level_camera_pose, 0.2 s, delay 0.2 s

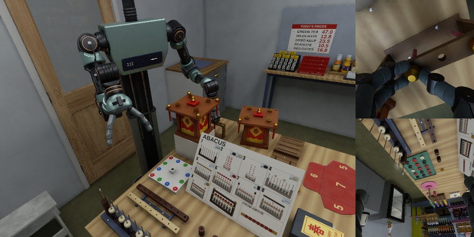R -205 397 576, 28 83 -49, 87 0 50, 126, tips 0 -75 146, 12 74 147, -12 74 147. L 182 676 1079, 10 99 4, -37 0 93, 11, tips 0 13 145, 12 -15 146, -12 -15 146. Base. Camera 795, -4 52 86, 100 8 0
R449599394528583451587500550126t500500500i500500500m500500500 L546669520510599504463500593011t500500500i500500500m500500500 B500500500

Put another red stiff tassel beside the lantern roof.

L546665520510599504463500593000t500488495i500509496m500510496
